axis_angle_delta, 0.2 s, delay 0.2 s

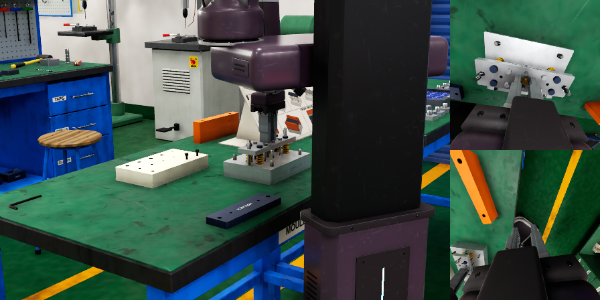R 329 -453 179, 1 0 -100, -63 -78 -1, 26. L 372 -53 96, 1 1 -100, 51 -86 0, 18. Base. Camera -1123 713 487, 89 -38 -25, -40 -92 -2

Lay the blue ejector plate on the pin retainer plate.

right position: 0.0 0.0 0.0
left position: 0.1 0.1 2.1; rotation: 0.13 0.13 -0.98 0.5; gripper: 5.8
base: 0.0 0.0 0.0
